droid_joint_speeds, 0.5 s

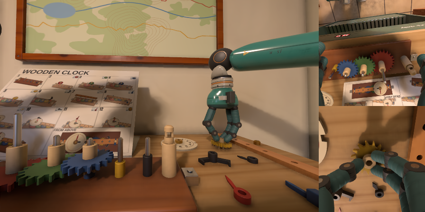R joints 90 60 -63 90 -86 97 -40, 512 -221 35, 0 -1 -100, -1 -100 1, 9, tips 0 -20 145, 12 7 146, -12 5 146. L joints 102 74 -46 132 125 -105 -12, 276 183 166, 0 1 -100, 19 98 1, 126, tips 0 75 145, 12 -73 147, -12 -74 147. Torso joints 474. Base. Camera 197 -6 122, 100 -6 2, -6 -100 0

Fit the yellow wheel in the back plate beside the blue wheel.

[0.14, -0.05, 0.04, 0.05, 0.10, 0.12, 0.38, 1.00, 0.000, 0.000, 0.000, 0.000, 0.000, 0.000, 0.000, 0.000, 0.000, 0.00, 0.00, 0.00, 0.00, 0.00, 0.00, 0.00, 0.00, 0.000, 0.000, 0.000, 0.000, 0.000, 0.000, 0.000, 0.000, 0.000, 0.000, 0.000, 0.000, 0.000]
